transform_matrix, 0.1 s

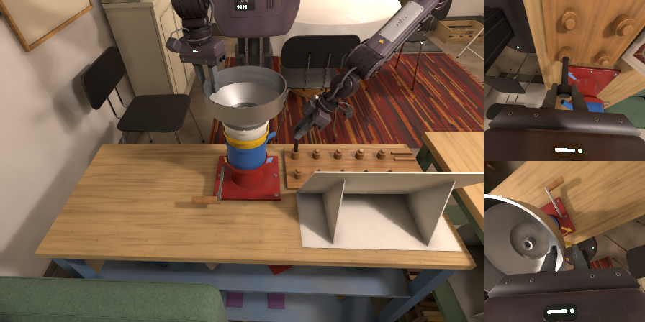R 408 -137 321, 3 8 -100, -44 -90 -8, 28. L 364 130 114, -3 -56 -83, 100 -5 0, 26. Base. Camera 1072 -38 691, -71 -2 -70, 1 100 -4
right matrix: 0.899 -0.438 0.028 0.408 -0.438 -0.896 0.076 -0.137 -0.008 -0.081 -0.997 0.321; gripper: 0.028
left matrix: 0.044 0.999 -0.028 0.364 0.828 -0.052 -0.559 0.130 -0.560 0.001 -0.829 0.114; gripper: 0.026
base: 0.000 0.000 0.000

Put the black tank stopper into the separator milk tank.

right matrix: 0.899 -0.438 0.029 0.409 -0.438 -0.896 0.076 -0.137 -0.007 -0.081 -0.997 0.336; gripper: 0.068
left matrix: 0.044 0.999 -0.027 0.365 0.828 -0.051 -0.558 0.130 -0.559 0.002 -0.829 0.127; gripper: 0.018
